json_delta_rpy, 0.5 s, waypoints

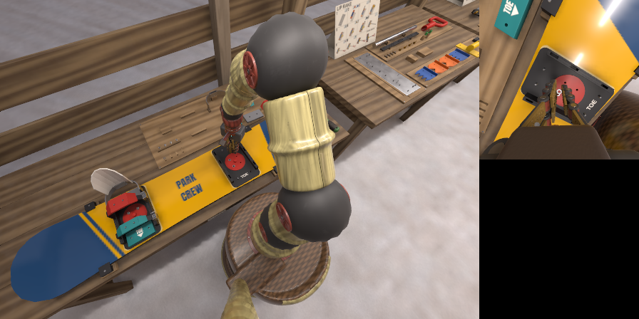R 429 -107 89, 1 0 -100, -88 -48 -2, 10. Base. Camera 27 152 867, 38 -28 -88, -59 -81 0

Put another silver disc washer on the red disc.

{"arm": {"position": {"x": -10.6, "y": -15.5, "z": -24.0}, "rotation": {"roll": -0.4, "pitch": 0.3, "yaw": -2.9}, "grip": 0.00}}
